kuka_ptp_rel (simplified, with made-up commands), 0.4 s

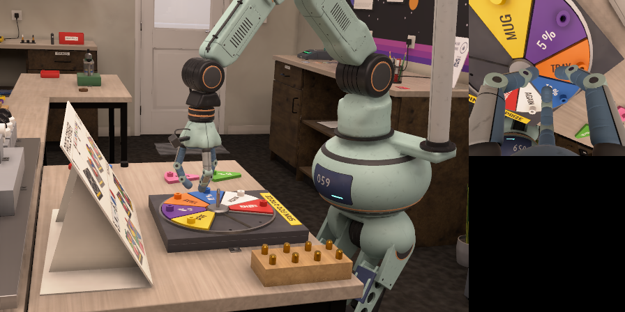R joints -1 34 99 0 39 101, 505 11 91, 1 0 -100, -17 -98 -1, 27, tips 0 -21 147, 18 10 147, -19 11 147. Torso joints 283. Base. Camera 1178 1100 500, -56 -79 -26, -82 57 5

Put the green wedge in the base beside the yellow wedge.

PTP_REL {A1 10.85, A2 -6.06, A3 13.15, A4 2.65, A5 -6.75, A6 -9.10}
GRIP(27.5)
